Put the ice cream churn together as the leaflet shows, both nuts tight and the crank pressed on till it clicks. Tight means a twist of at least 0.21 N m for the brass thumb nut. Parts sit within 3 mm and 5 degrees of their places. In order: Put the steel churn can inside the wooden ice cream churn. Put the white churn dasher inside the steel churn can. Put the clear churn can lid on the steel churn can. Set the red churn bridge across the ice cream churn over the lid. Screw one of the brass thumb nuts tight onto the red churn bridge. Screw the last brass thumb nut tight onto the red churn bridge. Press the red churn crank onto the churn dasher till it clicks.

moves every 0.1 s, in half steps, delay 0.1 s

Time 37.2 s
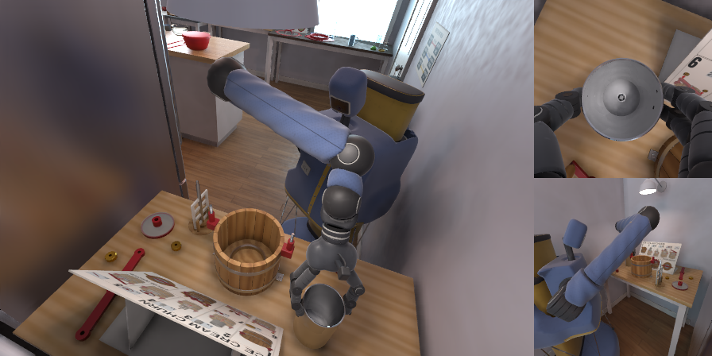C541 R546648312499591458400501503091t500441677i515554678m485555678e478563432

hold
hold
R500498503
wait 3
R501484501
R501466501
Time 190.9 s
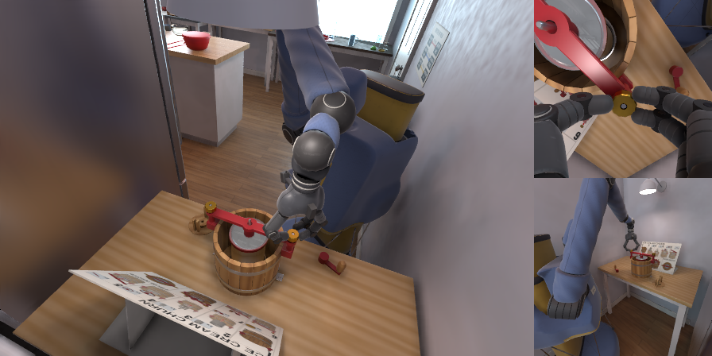C541 R527629346500600499598500520021t500477658i515520659m485522659e516522464

R503500497499606501500
R503500497500606503500e460524476
R503500497501608501500e465526475
R502500496501608501500
R502500496501608501500e465528472
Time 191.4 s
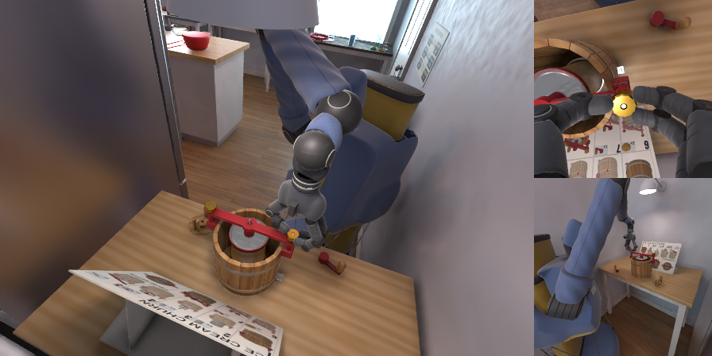C541 R528629346500600499570499428021t500477658i515520659m485521659e504529459

R500500497501608501500
R500500497501608501500e466530474
R500500497501592501500t500511495i500492496m500491496
R499500499501552501500t500502499i500499499m500498499
R499500499503520500500t500499500i500501500m500501500
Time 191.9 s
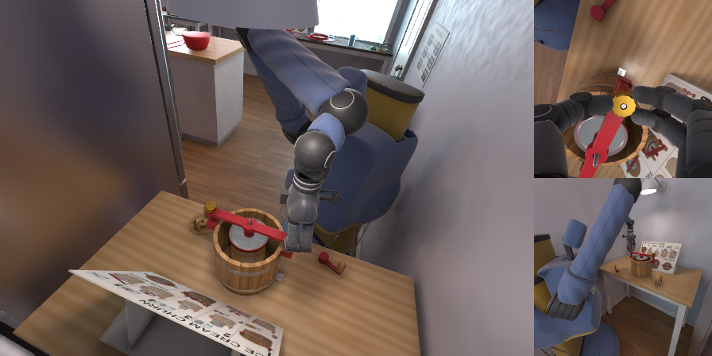C541 R528629345500600499488499401021t500477658i515520659m485521659e495535454

Rt500498500i500503500m500503500
Rt500497499i500505500m500505500
R500500500500502500500t500495500i500508501m500506500
Rt500495500m500505500
Ri500504501
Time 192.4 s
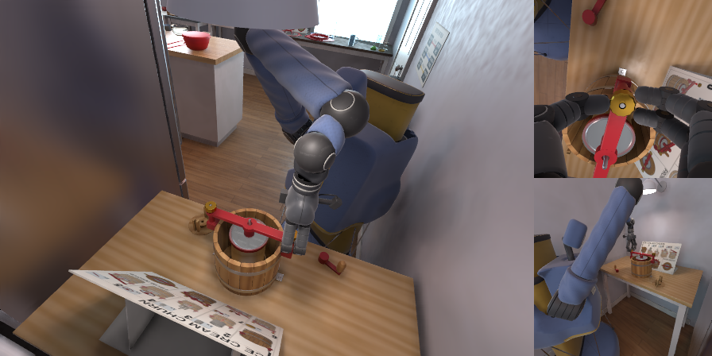C541 R527629345500600500483500401032t500471658i515526659m485526659e495535453

Rt500499501i500502501
R501498501500484500500m500501501
R501498501501444501500e523482511
R503498500501412501500
R504496502500400500500e539472519
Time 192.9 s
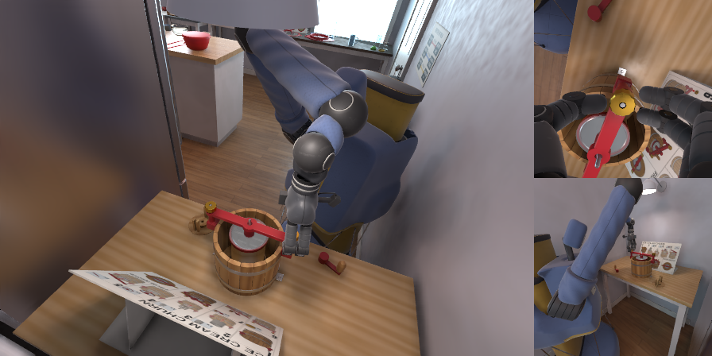C541 R527629345499600500512500401037t500469659i515528660m485529660e500532455

R501498501500398500500
R501498501500396500500
R501498499500398500500e537476518
R501498499500400500500
R501498501500400500500
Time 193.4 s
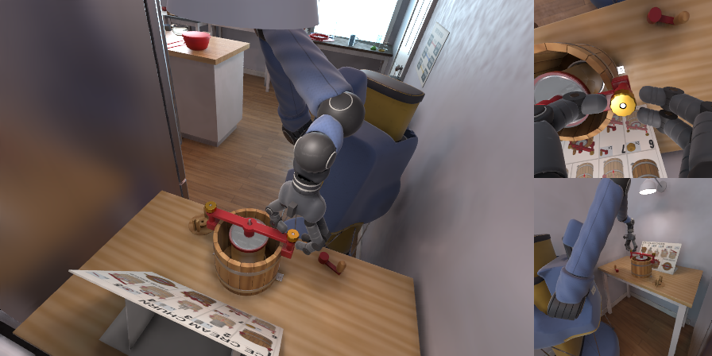C541 R527629345499600500589500455037t500469659i515528660m485529660e511525461

R501498501500398500500e541480519
R501498501499398501500
R503496500499400501500
R501498501500398500500t500508500i500494501m500493500
R500498500500398500500t500513500i500488501m500488500e545486511
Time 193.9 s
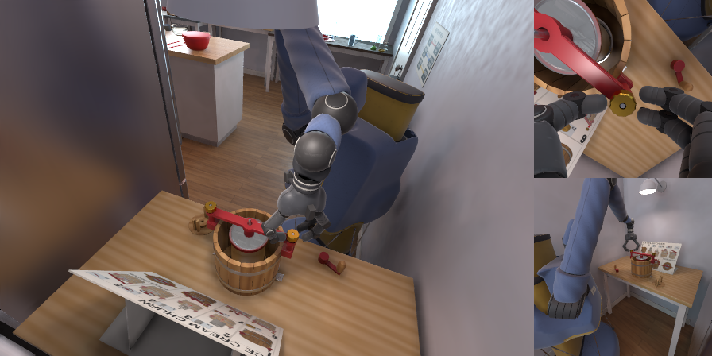C541 R528629345499600499587501549036t500469659i515528660m485529660e523520465

R501498499500414500500t500502499i500499499m500499499
R504496502500454500500t500503496i500498497m500498497
R504498502t500510493i500495495m500493495
Rt500517491i500488494m500488494
hold
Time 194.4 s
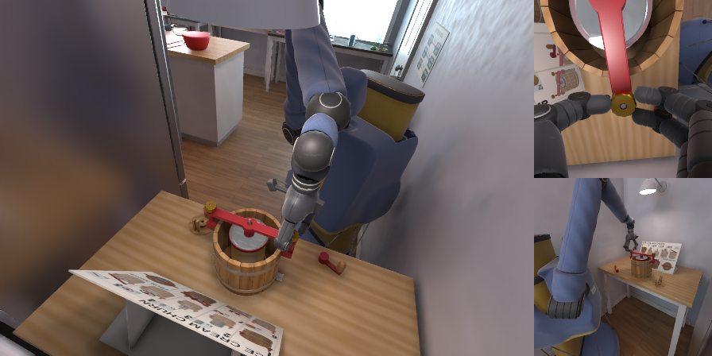C541 R527629345500600499553501585022t500476657i515521658m485522658e528518466

R504498502499514501500t500517491i500487495m500486495
R504498502499550501500
R504498502499578501500t500518491
R503498500499580501500e441520485
R503498500499572501500
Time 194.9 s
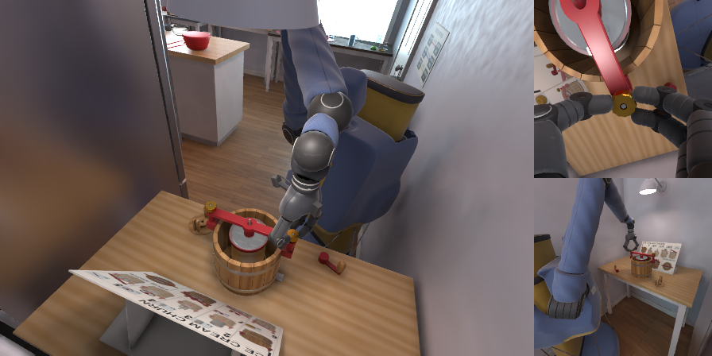C541 R527629345500600499582501557021t500477658i515520659m485521659e520521465

R504500499499570501500
R504500499499570501500
R504500499499570501500
R504500499500570503500e480514483
R504500499501568501500
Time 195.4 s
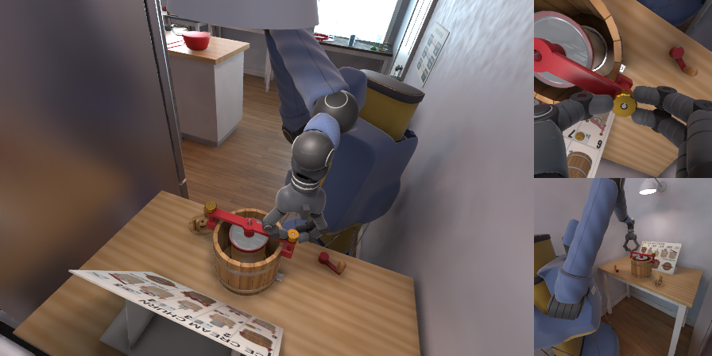C541 R527629345500600499600500495021t500477658i515521659m485522659e510525462

R504500499501568501500
R503500497500570503500e481516482
R503500497500570503500
R503500497501570501500
R502500496501564501500m500485492e486516481
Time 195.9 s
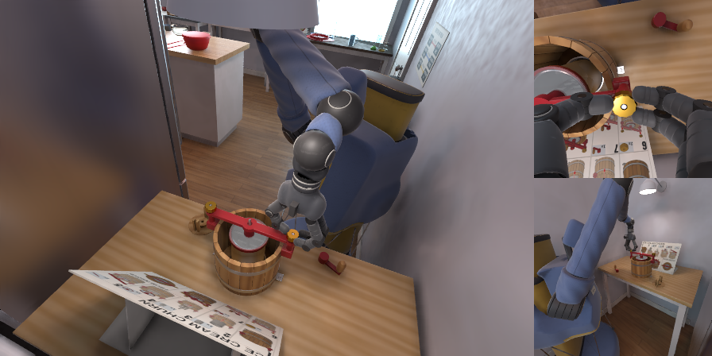C541 R528629346500600499577499437021t500477658i515520659m485522659e502530458

R501500499500500500500
hold
hold
hold
hold
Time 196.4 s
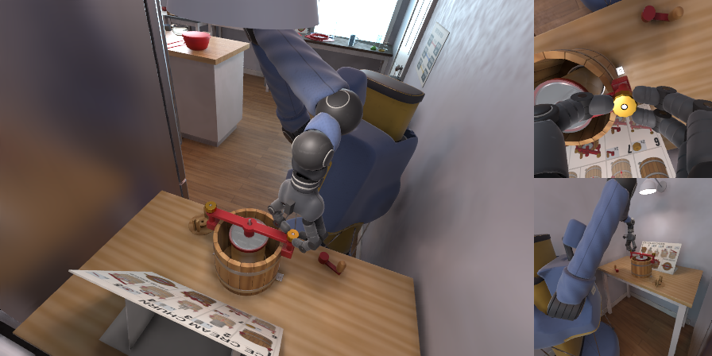C541 R528629346501600499573498432021t500478658i515520659m485522659e501530459

R504498499501502501500
R504498499501510501500
R503498500501518501500
R503498500501514501500
hold
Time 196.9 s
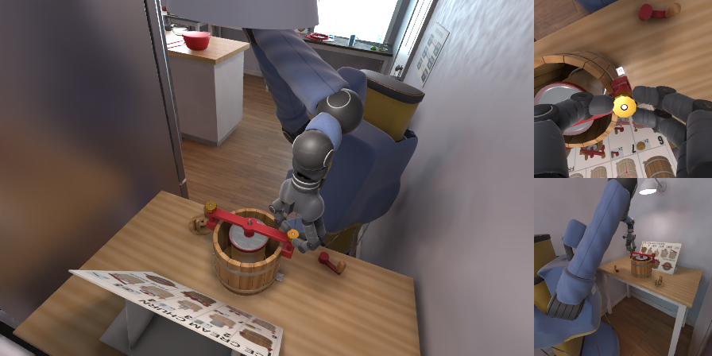C541 R528629346501600499567499426021t500478658i515520659m485523659e500531458

hold
Rt500513493i500491495m500487494
Rt500504498i500497499m500495498
Rt500499500i500501500m500501500
Rt500498500i500502500m500502500
R501500499t500497500i500504500m500504500
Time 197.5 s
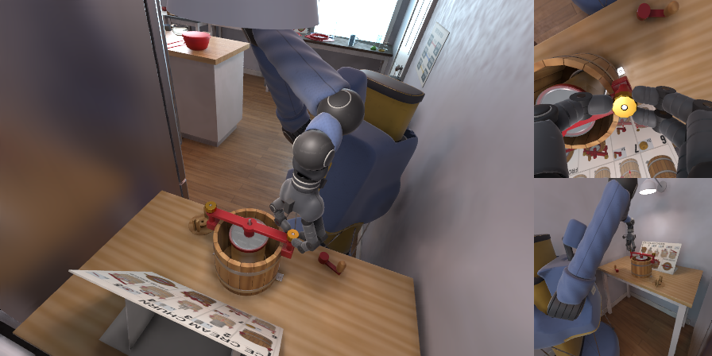C541 R528629346500600499567499425024t500476658i515521659m485524660e501530458

Rt500496500i500505500m500504500
Rt500492501i500508500m500506500
R503498500t500494500i500507501
hold
hold
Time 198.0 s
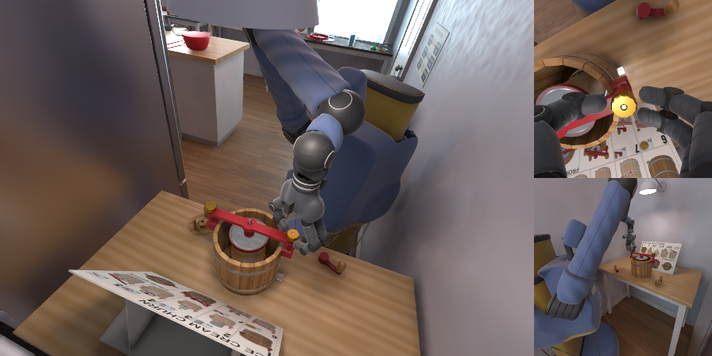C541 R528629346500600499566499425039t500468658i515530660m485530660e501531458

hold
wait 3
R503472500497498500500
R503448500494494500500t500497500i500504500m500503500
R503442503489486502500
R504446504481478503500
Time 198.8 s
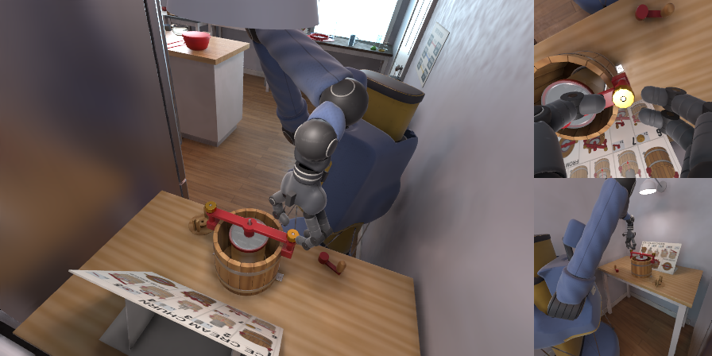C541 R528621346500600495570496429044t500466658i515533660m485533660e502528463

R509450508480474505500i500501500e485482559
R515454514480472505500e488482559
R531466520481472506500
R542482527483472507500
R547500528483470507500
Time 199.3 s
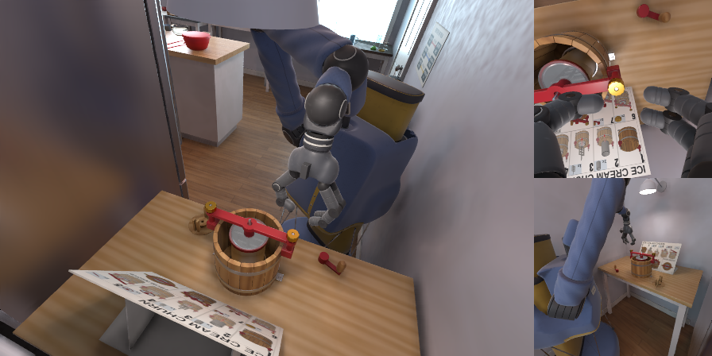C541 R533611349498597478585490449046t500465658i515534660m485533660e499524476

R548510530484470509500
R548518530487470509500e485496535
R551524530488470511500e491496529
R549528528489470512500e492498524
R547532528491468511500e493498517
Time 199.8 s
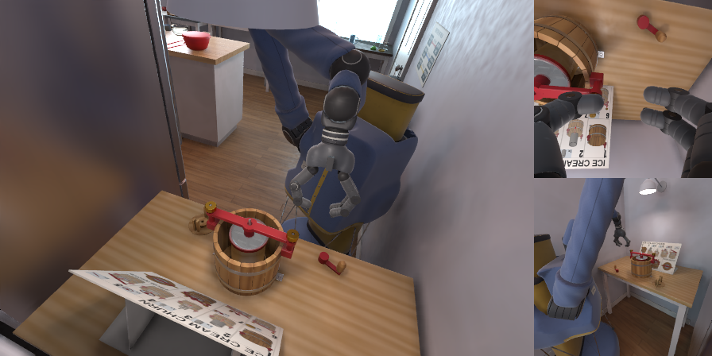C541 R547616358497593463598495479046t500465658i515534660m485533660e496522488

R545536527494468511500e498498510
R542540527497470511500e500500503
R540546524498470513500e503500495
R536550519499468514500e503500489
R530554516502468514500e505502482
